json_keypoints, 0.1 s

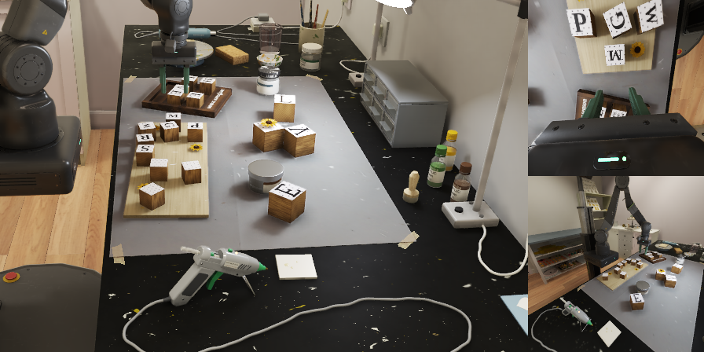R 409 183 97, 0 0 -100, -100 4 0, 46. Base. Camera 371 -1443 764, 15 86 -49, 99 -15 5
{"arm": {"points": [409.2, 182.6, 217.3, 442.1, 181.9, 97.2, 376.1, 184.4, 97.3]}, "base": [0.0, 0.0, 0.000]}

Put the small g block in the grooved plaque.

{"arm": {"points": [400.7, 125.2, 217.5, 433.4, 129.1, 97.4, 367.8, 121.3, 97.5]}, "base": [-0.2, 0.2, 0.000]}
